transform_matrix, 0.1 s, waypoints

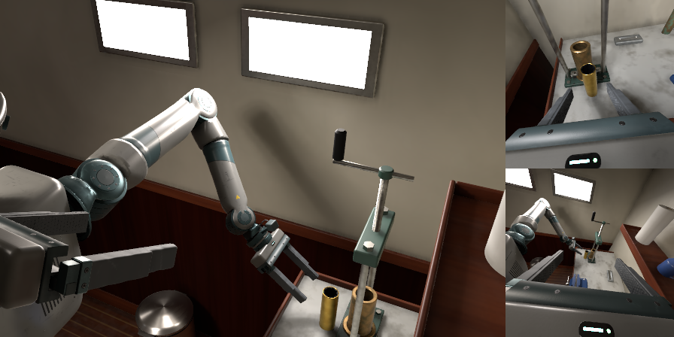R 426 -51 1588, 13 86 -49, 99 -10 8, 128. L 466 547 988, 80 -1 -60, -1 -100 0, 83. Camera 738 -344 1921, -38 77 -52, 90 44 0
right matrix: -0.023 0.991 0.131 0.426 0.492 -0.102 0.864 -0.051 0.870 0.084 -0.486 1.588; gripper: 0.128
left matrix: 0.604 -0.007 0.797 0.466 -0.002 -1.000 -0.007 0.547 0.797 0.003 -0.604 0.988; gripper: 0.083

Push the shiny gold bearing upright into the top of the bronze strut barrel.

right matrix: -0.024 0.991 0.131 0.425 0.491 -0.102 0.865 -0.051 0.871 0.085 -0.484 1.588
left matrix: 0.615 -0.003 0.789 0.476 -0.001 -1.000 -0.003 0.545 0.789 0.001 -0.615 0.976
